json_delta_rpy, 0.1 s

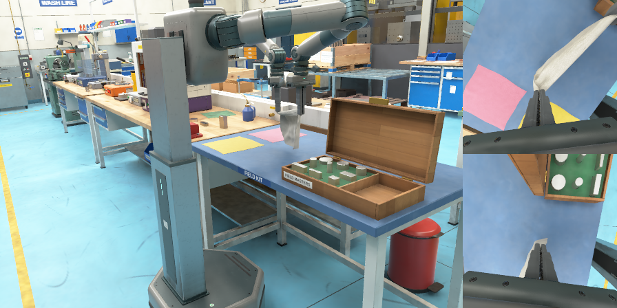R 440 -210 220, 0 0 -100, -100 7 0, 3. L 477 1 200, -1 -1 -100, -78 -62 1, 3. Base. Camera -724 -1501 566, 50 82 -30, 85 -53 -5

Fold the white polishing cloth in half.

{"right": {"position": {"x": 8.3, "y": 0.5, "z": -4.4}, "grip": 0.04}, "left": {"position": {"x": 6.8, "y": -0.6, "z": -4.6}, "grip": 0.01}}
